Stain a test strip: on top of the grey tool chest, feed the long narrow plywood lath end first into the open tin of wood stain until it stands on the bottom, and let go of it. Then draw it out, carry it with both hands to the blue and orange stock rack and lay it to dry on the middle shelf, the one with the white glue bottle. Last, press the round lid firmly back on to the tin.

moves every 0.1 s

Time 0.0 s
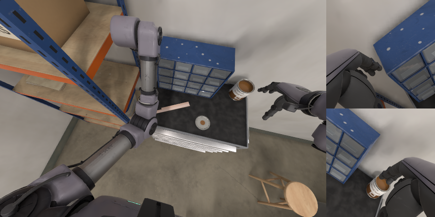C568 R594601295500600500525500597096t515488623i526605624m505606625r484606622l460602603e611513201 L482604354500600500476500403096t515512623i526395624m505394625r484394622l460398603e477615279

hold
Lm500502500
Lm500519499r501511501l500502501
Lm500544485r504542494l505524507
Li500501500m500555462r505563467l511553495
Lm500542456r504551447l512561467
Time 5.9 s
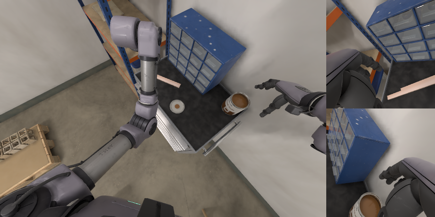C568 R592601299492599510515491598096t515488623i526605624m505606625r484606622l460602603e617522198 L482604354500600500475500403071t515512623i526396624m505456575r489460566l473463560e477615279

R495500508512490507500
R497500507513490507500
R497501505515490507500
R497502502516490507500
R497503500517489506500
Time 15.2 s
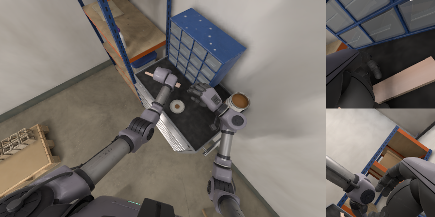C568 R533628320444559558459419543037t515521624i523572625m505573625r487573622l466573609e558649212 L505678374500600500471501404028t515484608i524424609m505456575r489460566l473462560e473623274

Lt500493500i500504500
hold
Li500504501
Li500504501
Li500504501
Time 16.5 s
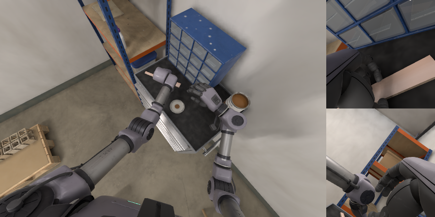C568 R533628320444559558459419543037t515521624i523572625m505573625r487573622l466573609e558649212 L505678374500600500471500404017t516476607i523432609m505456571r489460563l473462557e473623274

Lm500500497r500500497l500500498
Lm500500497r500500497l500500498
hold
R499501501 Lm500500497r500499497l500499498
R498502505501500500500 L499502498
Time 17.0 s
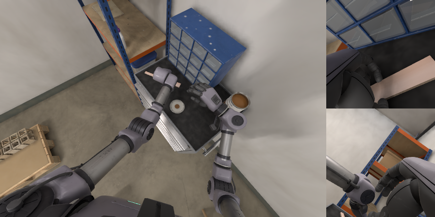C568 R533628320444559558459419543037t515521624i523572625m505573625r487573622l466573609e558649212 L505678374500600500471500404016t515476608i523433609m505456566r488459558l473462554e473623274

R497504510502500500500 L499500498499501498500m500500497l500499498
R495507517504500501500 L499498498498501497500t501493498m500499498r500499499l500499498
R493509522505501501500 L498493498497501496500
R491511526506501501500 L497488498496502493500
R491511527506501501500 L496485498495503491500
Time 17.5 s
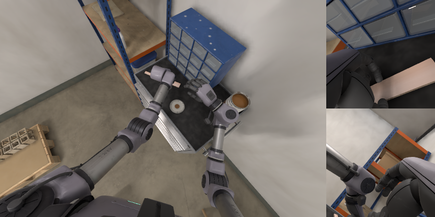C568 R530631328444554562460416537037t515521624i523572625m505573625r487573622l466573609e551648220 L505676373505600497469499405017t515476608i523433609m505455563r488458556l472461551e471624274

R491511528506501501500 L494483498494503490500
R491511527506501501500 L494481499494504489500
R491511526506501500500 L493481499493504489500
R490511524505501500500 L492481498493504488500
R490510521503500500500 L491482499494504489500
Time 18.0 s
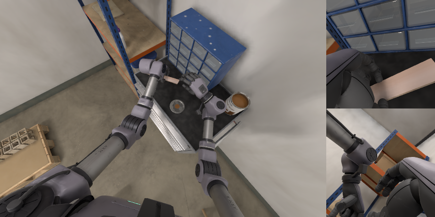C568 R525637345444545569462411527037t515521624i523572625m505573625r487573622l466573609e545644232 L502665371526595483461495408017t515476608i523433609m505455563r488458556l472461551e464624278

R490510516501500500500 L491485499494503490500
R490508513 L493487500494502491500
R492506510 L494490500496502493500
R495504507 L496493500498502496500
R498502503 L498497500499501498500
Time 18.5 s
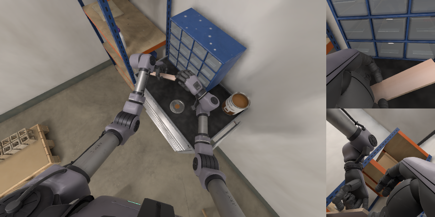C568 R520641352444544570462411526037t515521624i523572625m505573625r487573622l466573609e543641238 L499658371538589474456493410017t515476608i523433609m505455563r488458556l472461551e457623282

R499501501 L499499500499500499500
L500500500
hold
hold
R499504502503499500500
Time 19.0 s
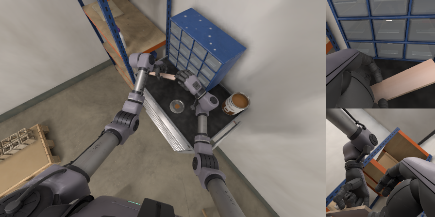C568 R520642352444544570462411526037t515521624i523572625m505573625r487573622l466573609e542640238 L499658371539588474456492410017t515476608i523433609m505455563r488458556l472461551e456623283

R496509505505498499500
R492512509506498499500
R490512512506498499500
R490511513504499499500
R490508513
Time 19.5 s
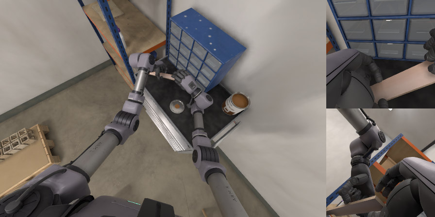C568 R516647358442538572460410516037t515521624i523572625m505573625r487573622l466573609e542635246 L499658371539588474456493410017t515476608i523433609m505455563r488458556l472461551e456623283

R491506510
R494504507
R497502503
hold
hold
hold
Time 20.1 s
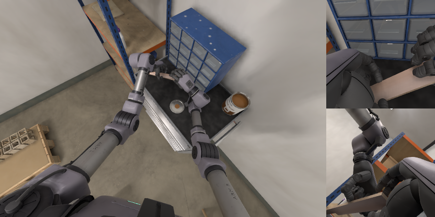C568 R513649360442538572460410516037t515521624i523572625m505573625r487573622l466573609e541632250 L499658371539588474456492410017t515476608i523433609m505455563r488458556l472461551e456623283

Rt500501500i500499500m500499500r500498500l500499500
Rt500505500i500496500m500496500r500495500l501495500
Rr500495500
Ri500496500m500496500r500495500l501495500
Rt500504500i500496500m500496500r500495500l501495500
Ri500496500m500496500r500495500l501495500
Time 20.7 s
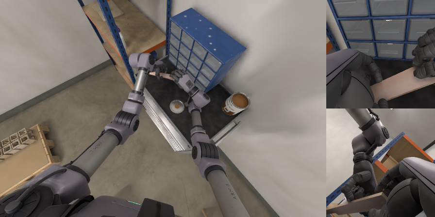C568 R513649360442539572460410516026t515526624i522567625m505568625r488566622l468567609e541632250 L499658371539588474456492410017t515476608i523433609m505455563r488458556l472461551e456623283

Rt500504500i500496500m500496500r500495500l501495500
Rt500504500i500496500m500496500r500495500l501495500
Rt500504500i500496500m500496500r500495500l501495500 Lt502492497m500500499r500499500l500499499
Rt500504500i500496500m500496500r500494500l501494500
Rt500504500i500495500m500496500r500494500l501494500
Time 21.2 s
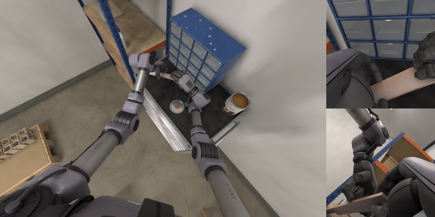C568 R513649360442539572460410516014t515532624i522561625m505561625r488558622l469559610e541632250 L499658371539588474456492410017t515476608i523433609m505455563r488457556l472460551e456623283

Rt500504500i500495500m500496500r501494500l501494500
Rt500504500i500495500m500496500r500495500l501495500
Rt500504500i500495500m500496500
Rt500504500i500495500m500496500
Rt499500500i500499500m500496500
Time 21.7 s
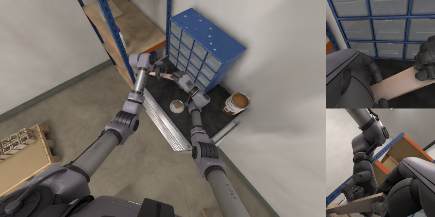C568 R513649360442539572460410516004t515537625i521555626m505556625r489551622l471552610e541632250 L499658371539588474456492410017t515476608i523433610m505455562r488457556l472460550e456623283

Rm500495500
Rt500506499i500496499m500500499r500498500l500498500
Rt501513496i499493498m500500499
Rt502517494i499491497m500499498
Rm500496498
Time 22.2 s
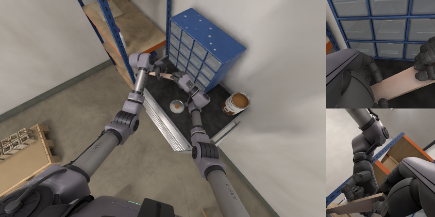C568 R513649360442539572460410516001t515539624i521555626m505555625r489549622l471550610e541632250 L499658371539588474456492410017t515476608i523433610m505455562r488457556l472460550e456623283

Ri499489496m500495498r500499500l500499500
Rt502514495
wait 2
Lt501496499i500504499
Lt500500501i500501500
Lt500501500i500499500
hold
